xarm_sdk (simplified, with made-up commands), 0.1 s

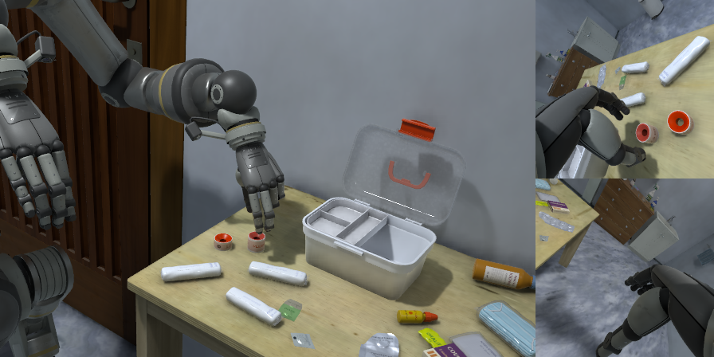R 599 2 235, 0 0 -100, 100 0 0, 81, tips 13 -10 103, 18 89 104, 3 90 105, -11 90 102, -24 88 86. L 566 376 60, 8 16 -98, -90 43 0, 50, tips 13 -8 104, 20 -71 105, 5 -71 105, -8 -33 56, -18 -33 50. Camera 1186 -281 585, -60 66 -45, 71 70 8
right.set_servo_cartesian([598.6, 2.0, 235.2, 180.0, 0.0, 90.0])
right.set_gripper_position(850)
right.move_thumb(12.5, -10.3, 103.3)
right.move_index(17.8, 89.0, 104.3)
right.move_middle(3.3, 89.6, 105.3)
right.move_ring(-10.6, 89.9, 102.2)
right.move_little(-23.7, 87.8, 85.8)
left.set_servo_cartesian([565.6, 376.5, 59.9, -180.0, 10.1, -115.4])
left.set_gripper_position(530)
left.move_thumb(12.7, -7.9, 104.5)
left.move_index(19.6, -70.7, 105.4)
left.move_middle(5.2, -70.8, 105.2)
left.move_ring(-8.5, -33.5, 55.7)
left.move_little(-18.1, -33.1, 50.1)

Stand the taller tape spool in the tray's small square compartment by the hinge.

right.set_servo_cartesian([598.6, 2.1, 235.1, 180.0, 0.0, 90.0])
left.set_servo_cartesian([566.0, 375.5, 52.9, -180.0, 10.1, -115.4])
left.set_gripper_position(519)
left.move_thumb(12.7, -9.9, 104.5)
left.move_index(20.1, -71.1, 105.4)
left.move_middle(5.2, -71.0, 105.3)
left.move_ring(-8.5, -33.5, 55.8)
left.move_little(-17.7, -33.4, 50.2)
